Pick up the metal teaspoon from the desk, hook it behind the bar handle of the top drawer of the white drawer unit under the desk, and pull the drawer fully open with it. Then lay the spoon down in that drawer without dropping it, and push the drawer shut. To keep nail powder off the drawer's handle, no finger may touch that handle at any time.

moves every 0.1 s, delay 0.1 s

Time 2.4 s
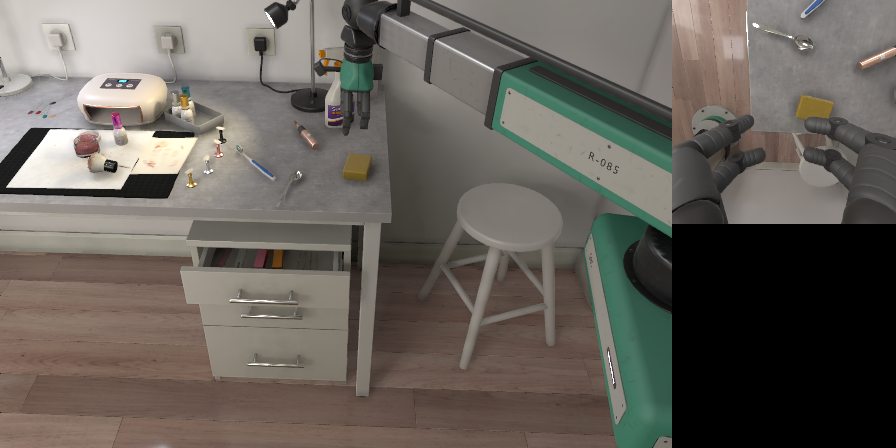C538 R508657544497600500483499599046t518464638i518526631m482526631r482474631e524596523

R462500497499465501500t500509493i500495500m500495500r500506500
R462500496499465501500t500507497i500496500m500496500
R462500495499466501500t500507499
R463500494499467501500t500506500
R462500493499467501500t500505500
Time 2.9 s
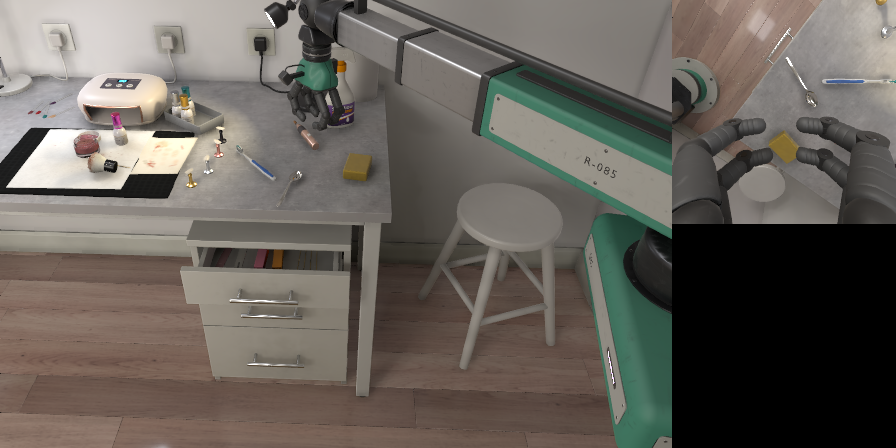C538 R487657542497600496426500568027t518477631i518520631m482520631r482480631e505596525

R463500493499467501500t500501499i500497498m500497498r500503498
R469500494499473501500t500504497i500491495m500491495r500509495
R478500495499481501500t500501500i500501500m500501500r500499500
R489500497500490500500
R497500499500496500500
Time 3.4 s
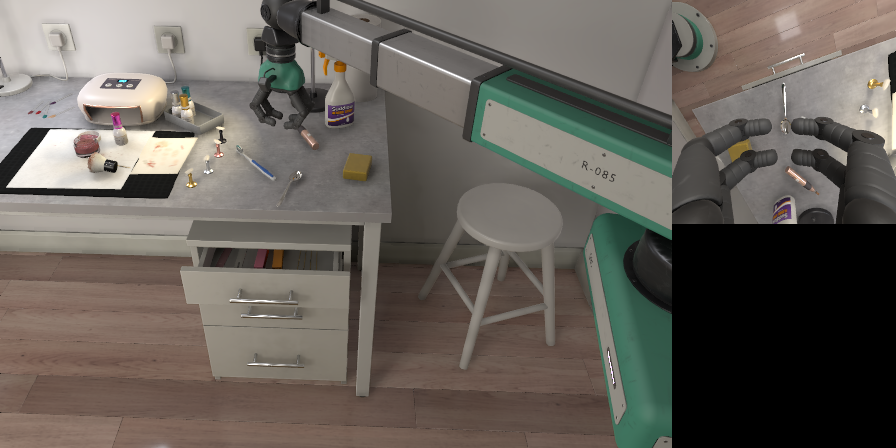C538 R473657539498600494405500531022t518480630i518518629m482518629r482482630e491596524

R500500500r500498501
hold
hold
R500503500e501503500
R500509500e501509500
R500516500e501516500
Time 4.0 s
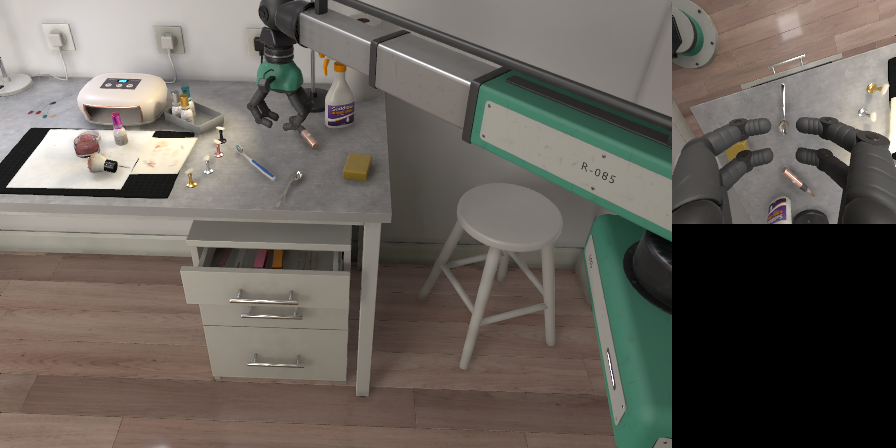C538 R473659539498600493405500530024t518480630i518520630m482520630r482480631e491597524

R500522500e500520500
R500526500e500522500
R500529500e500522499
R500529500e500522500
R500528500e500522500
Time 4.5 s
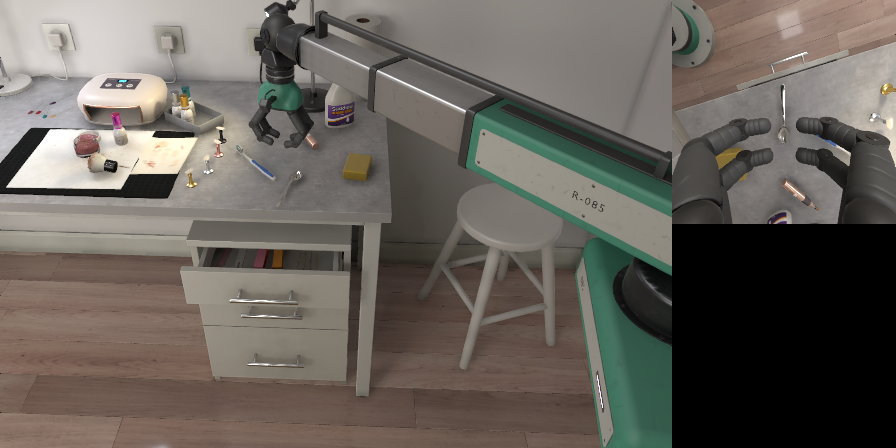C538 R473671539498600494405500530024t518480630i518520630m482520630r482480631e491610524

R500529500e500522500
R500528500e500522500
R500528500e500522500
R500528500e500522500
R500529500e500522500
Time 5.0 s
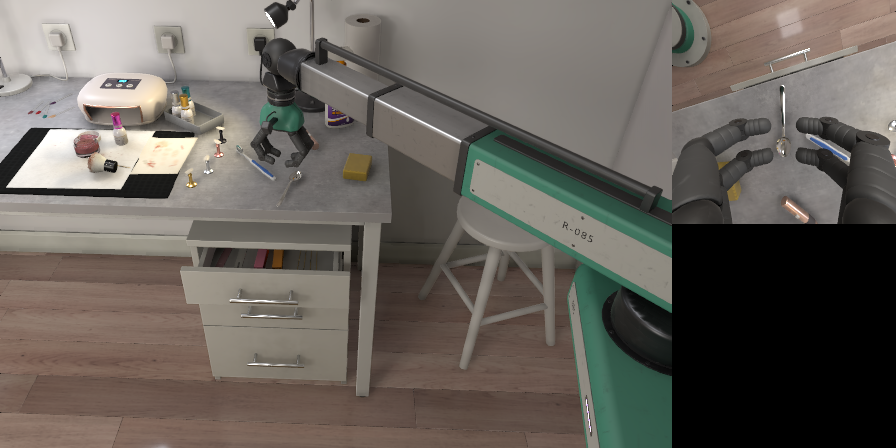C538 R473683539498600494405500530024t518480630i518520630m482520630r482480631e491622524

R500528500e500522500
R500528500e500522500
R500526500e500522501
R500521500e500521501
R500513500e500513501
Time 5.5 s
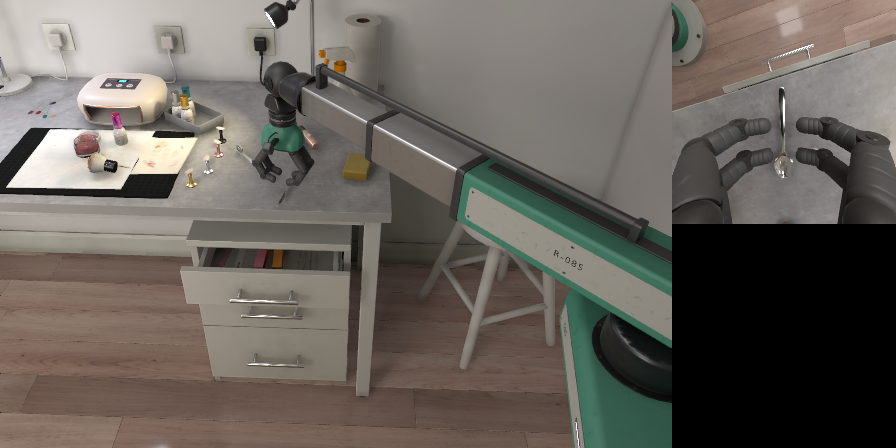C538 R473696539498600493405500530024t518480630i518520630m482520630r482480631e491634524

hold
hold
hold
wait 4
R501500501500501500500
R502500501
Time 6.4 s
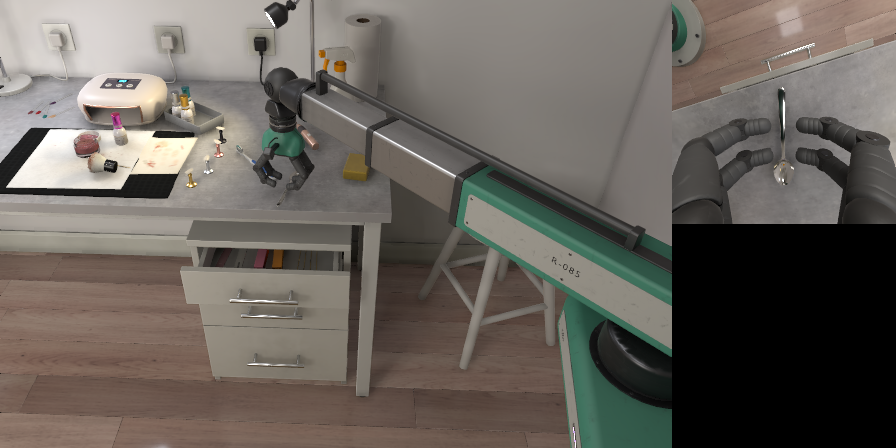C538 R473697539498600493405500530024t518480630i518520630m482520630r482480631e491635525

R502500500500501500500
hold
hold
hold
R500502500
R500508500e500508500
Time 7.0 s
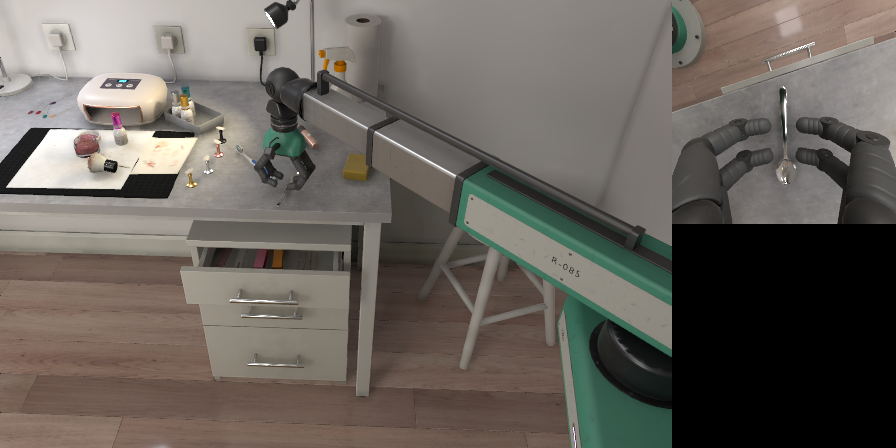C538 R474697539498600493405500531024t518480630i518520630m482520630r482480631e491636524

R500515500e500515500
R500516500e500516500
R500511500e500511500
hold
hold
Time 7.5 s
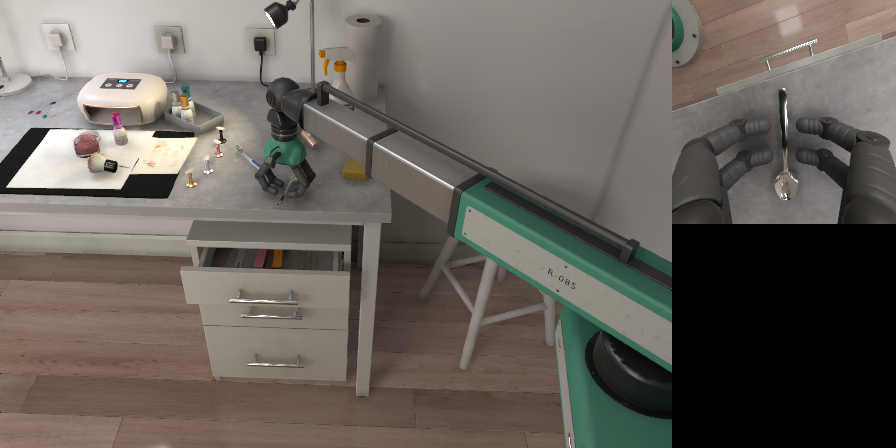C538 R474703539498600493405500531024t518480630i518520630m482520630r482480631e491642524

hold
hold
hold
R500502500
R500503500
R500504500
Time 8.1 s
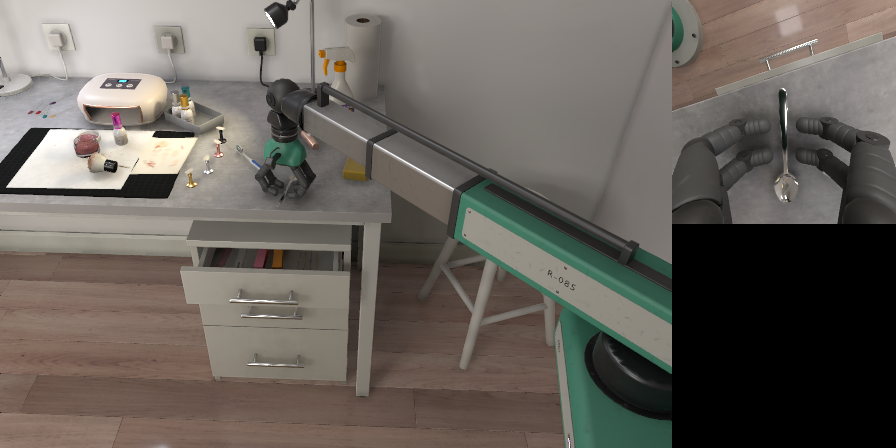C538 R474703539498600493405500531024t518480630i518520630m482520630r482480631e491642524

R500504500
R500504501
R499499500e500498500
Rm500500503
R500499500r500499502
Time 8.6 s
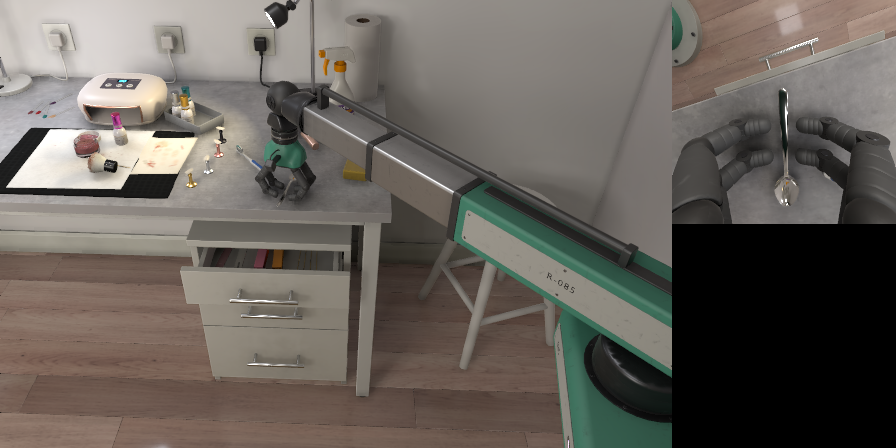C538 R474704539498600494405500531024t518480630i518520630m482520630r482480630e491642524

hold
Rr500499501
Rt500505500i500495500m500495500r500505500
hold
Rt500504500m500495500
Rt500503500i500495500m500496500r500504500
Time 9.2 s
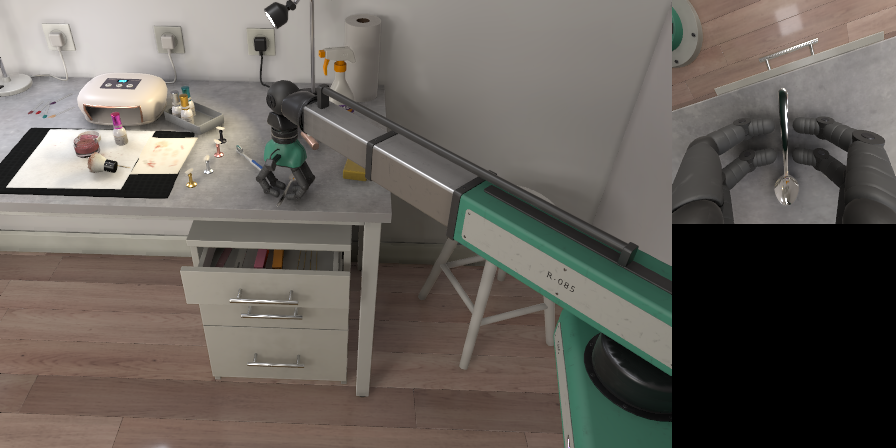C538 R474704539498600494405500531015t518485630i518516630m482515630r482485630e491642524

Rm500496500r500504500
Rt500503500i500495500m500496500r500504500
Rt500504500i500495500m500496500r500504500
Rt500504500i500495500m500496500r500504500
Rt500504500i500495500m500496500r500504500
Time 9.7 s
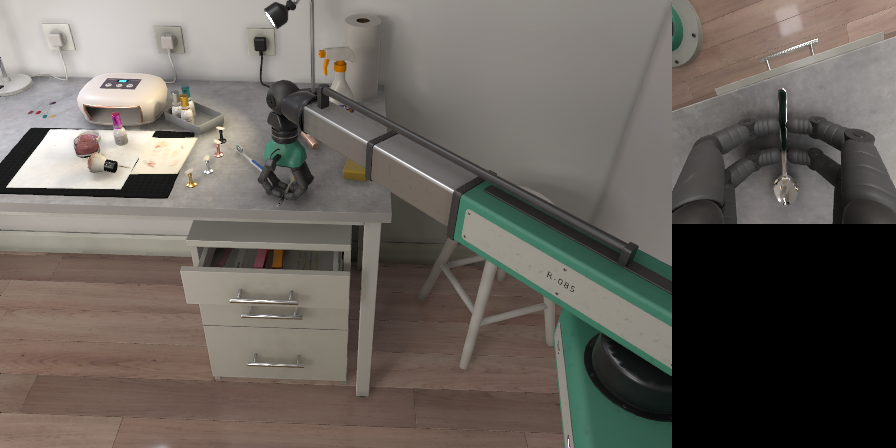C538 R474704539498600493405500531003t518490631i518509631m482510630r482490630e491642524

Rt500499500i500499500m500499500r500501500
Rt500503497i500494496m500495497r500505497
Rt500506495i500489492m500490493r500510493
Rt500509494i500486491m500487492r500513492
hold
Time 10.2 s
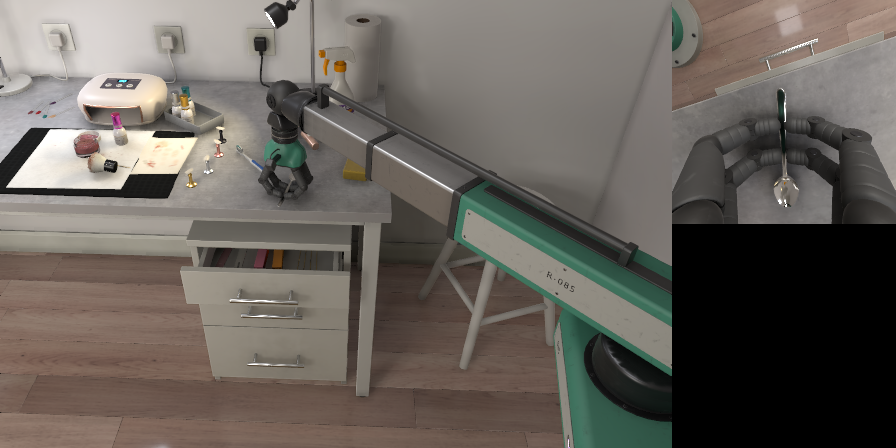C538 R474704539498600493405500531003t518489630i518509630m482508629r482492629e491642524

Rm500489494
Rr500510494
Rm500490494
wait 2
Rt500508495i500487492m500492495r500509495
Rt500507496i500488493m500493496r500508496
Ri500489493r500507496
Rm500494496r500507496
Ri500490494m500494497r500506497
Rt500506497
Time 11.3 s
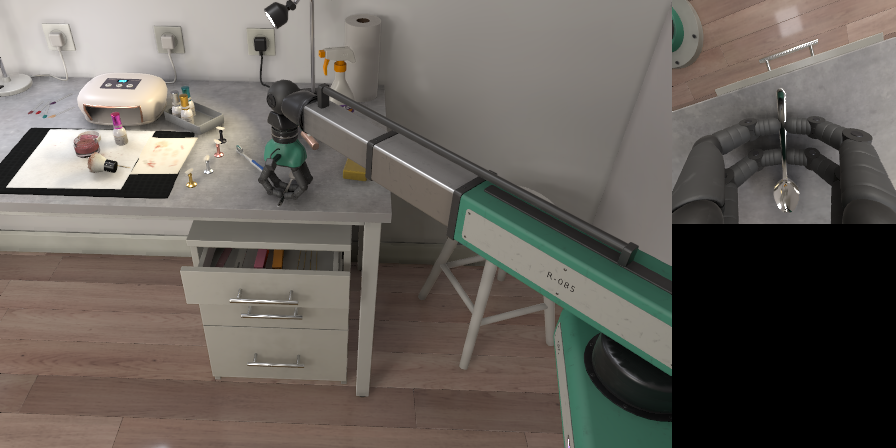C538 R474704539498600493405500531003t518490630i518509630m482507629r482492629e491642525

Rm500494497
R500495500e499495499
R500487500e500487499
R500479500r500505497e500481500
R500474500e500478500
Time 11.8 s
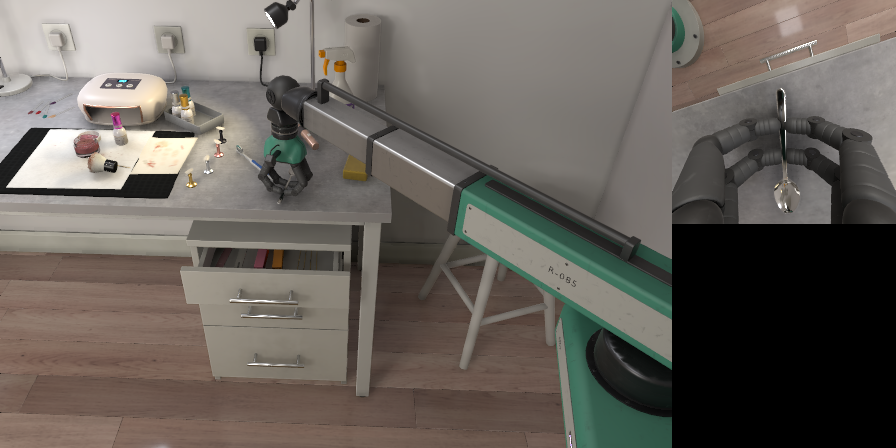C538 R474699539498600493405500531003t518489630i518508630m482507630r482492629e491637524

R500473500e500478501
R500476500e500478500
R500481500e499481500
hold
hold
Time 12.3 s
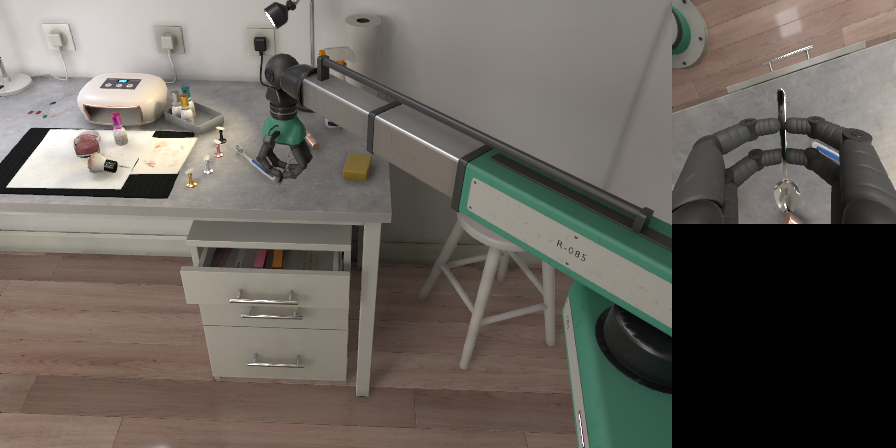C538 R474689539498600493405500531003t518489630i518508630m482507630r482492629e491627524

hold
R502500499504493498500
R504500499508485495500
R505499498511479492500
R506498498512474490500
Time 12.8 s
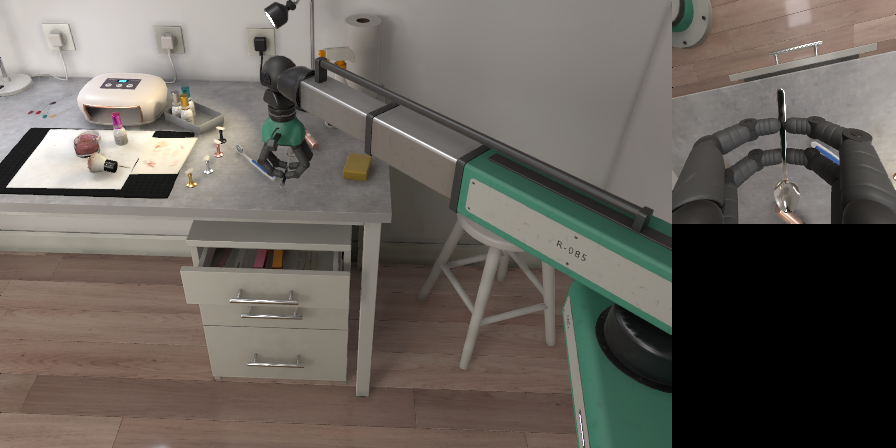C538 R475689539505600504401505512003t518489630i518508630m482507630r482492629e489627518

R506495498513471488500
R505492498513471486500
R505490498513472485500
R504488498512472484500
R503485498511472483500
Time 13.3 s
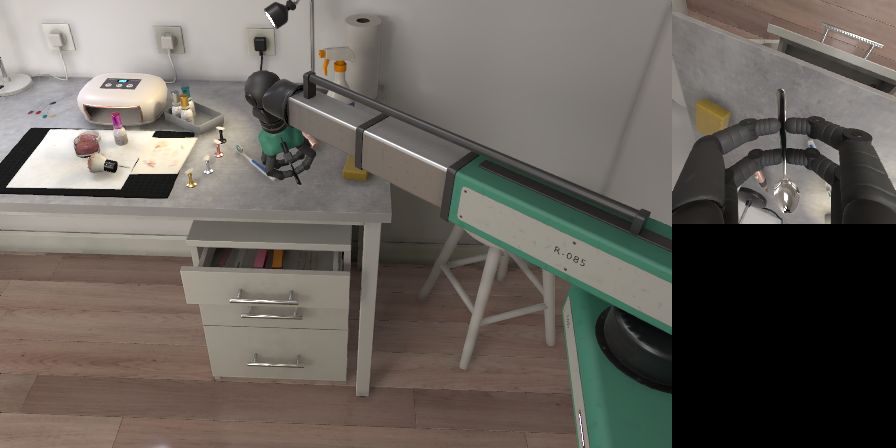C538 R479684539521592534413533464003t518489630i518508630m482507630r482492629e484628501

R501482497511472481500
R500480497510473480500
R500478496510474479500
R499477495510475479500
R498475494510476478500
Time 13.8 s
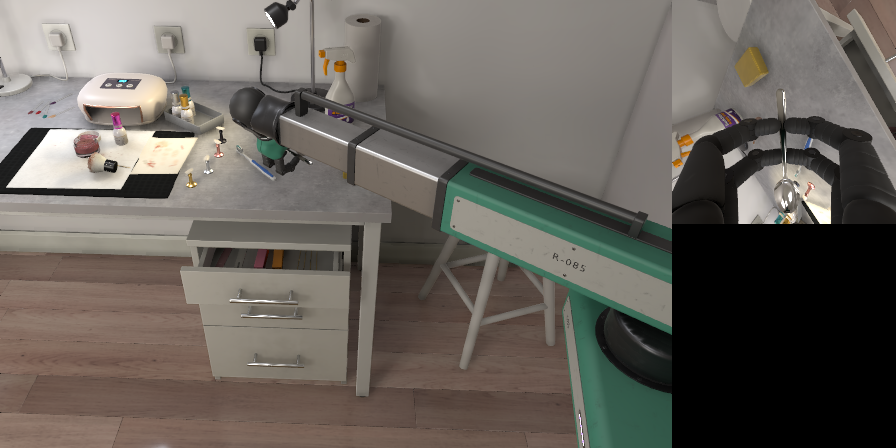C538 R479672538528573562459568439003t518489630i518508630m482507630r482492629e481628484

R496473493509477476500
R494472492509478475500
R493471491510479475500
R493469489510481474500
R492468487510482473500
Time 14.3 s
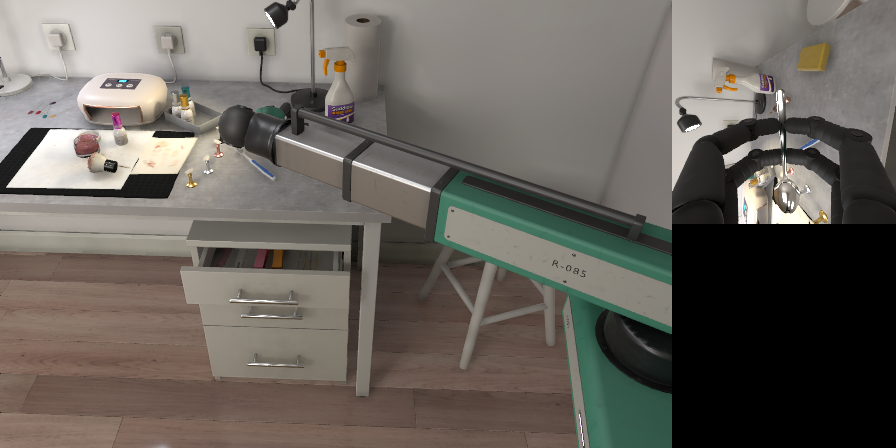C538 R476656533527547584520583447003t518489630i518508630m482507630r482492629e480628469

R490468485511482473500
R490467483511484472500
R489466481512486471500
R488466480512487471500
R488466477513488471500
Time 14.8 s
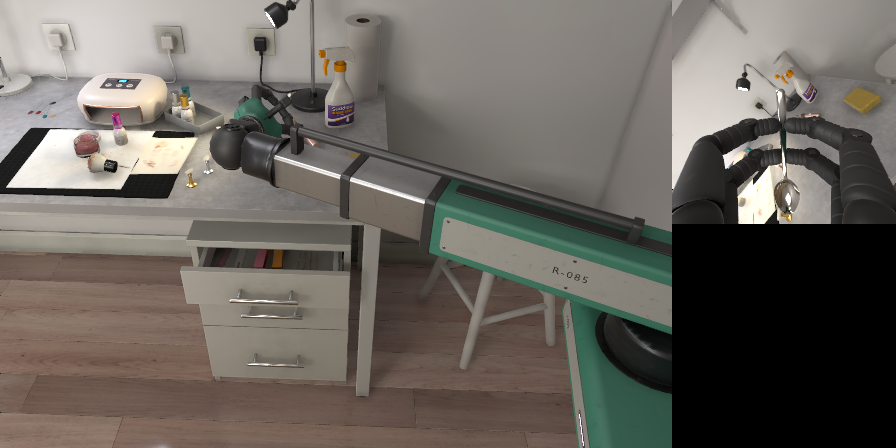C538 R469638524517516597573564476003t518489631i518508630m482507630r482492629e481628453

R487466475513489470500
R487467474513491471500t500506495m500495497r500505498
R489472477512494476500
R492479482509496482500
R496489490505498490500
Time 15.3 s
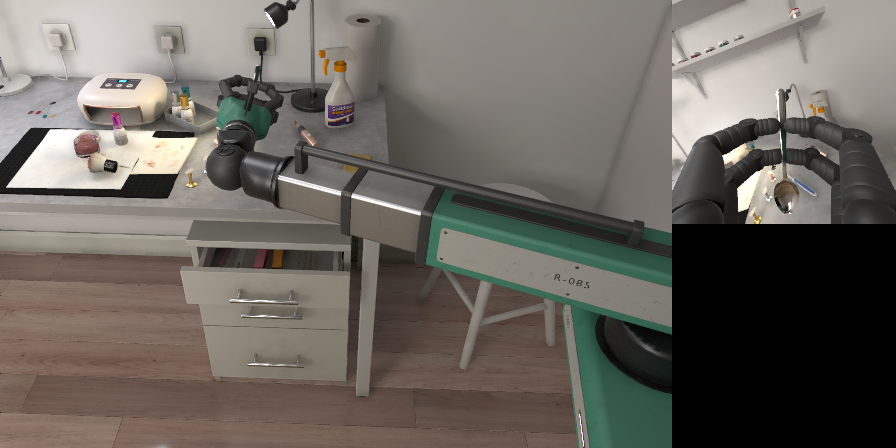C538 R463622512504490599597524498003t518489630i518508630m482507629r482492630e483628441

R499496497502499497500
hold
hold
hold
R500503500
R500507500e500507500
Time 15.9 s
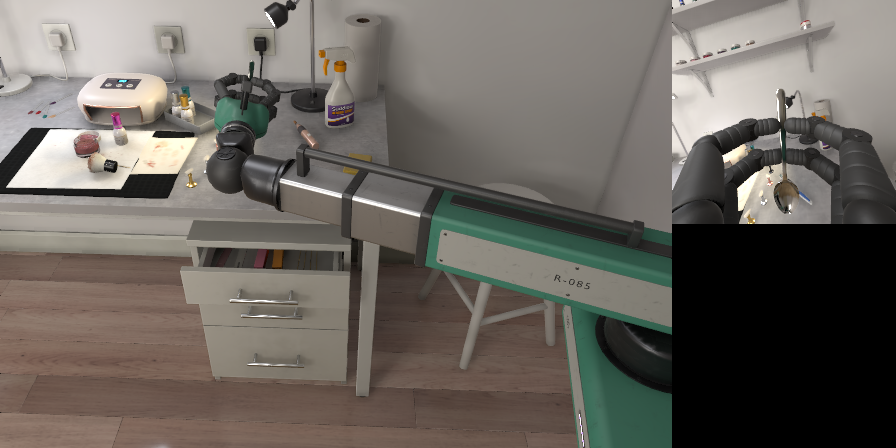C538 R462621511503488599598521499003t518489630i518508630m482507629r482492630e483628440

R500512500e500512500
R500517500e500517500
R500522500e500520500
R500526500e500522500
R500529500e500522500
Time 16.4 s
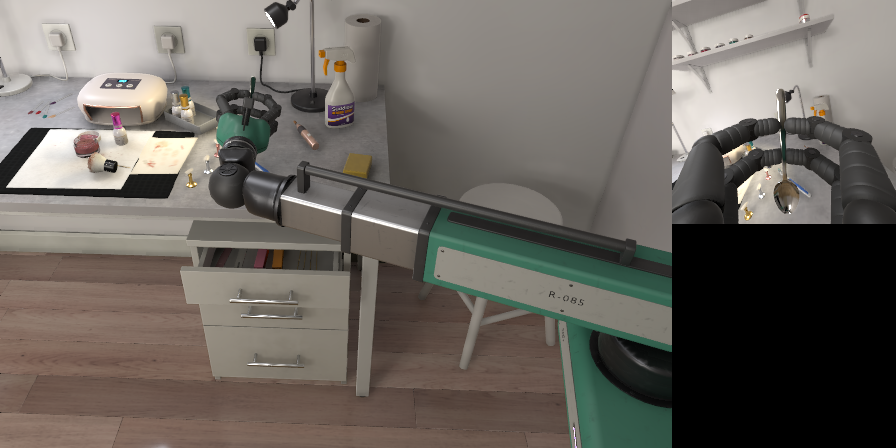C538 R462631511503489599598521499003t518489630i518508630m482507629r482492630e483637440

R500528500e500522500
R500524500e500522500
R500524500e500522500
R500525500e500522500
R500524500m500496498e500522500
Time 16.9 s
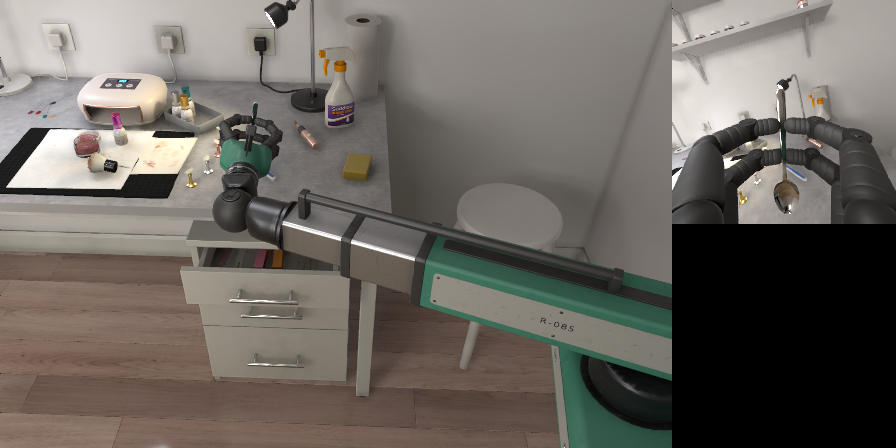C538 R462644511503490599598521499003t518489630i518508630m482507629r482492630e483650440

R500524500e500522500
R500526500e500522500
R500526500e500522500
R500524500e500522500
R500523500e500522500
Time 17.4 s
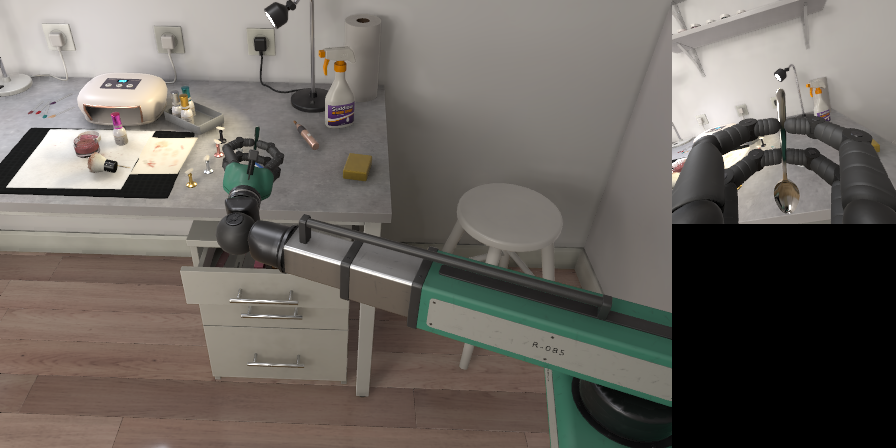C538 R462657511503490599598521499003t518489630i518508630m482507629r482492630e483663440

R500524500e500522500
R500525500e500522500
R500524500e500522500
R500524500e500522500
R500524500e500522500
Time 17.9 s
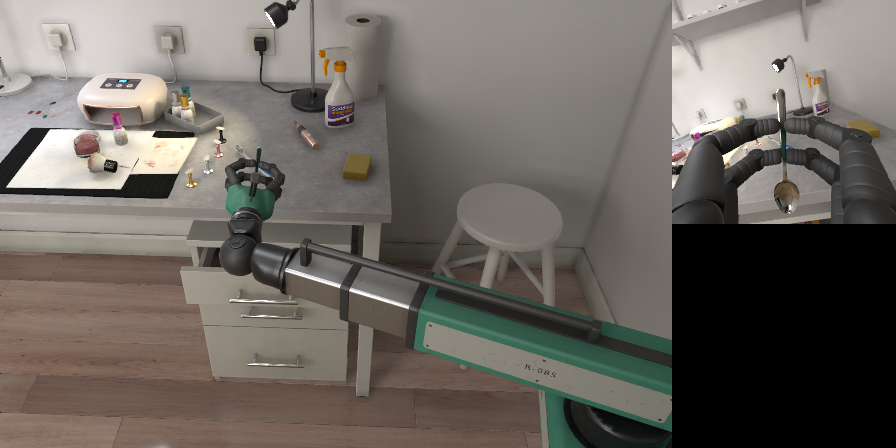C538 R462669511503490599598521499003t518489630i518508630m482507629r482492630e483675440

R500524500e500522500
R500521500e500522500
R500517500e500520500
R500512500e500513500
hold
